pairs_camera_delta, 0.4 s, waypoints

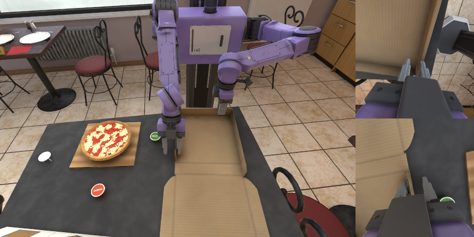R -20 117 688, 1 88 47, -100 -1 5, 40. L 188 -40 790, 2 69 73, 4 -73 69, 25. Base. Camera 1455, -3 -69 -72

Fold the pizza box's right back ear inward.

R: position x=-2 y=+5 z=+0 rotation rx=+0.4 ry=+0.0 rz=+0.0 grip=-1 | L: position x=+0 y=+9 z=+7 rotation rx=-0.4 ry=+0.0 rz=-0.1 grip=-1 | base forward=+0 left=+0 turn_left=+0.0
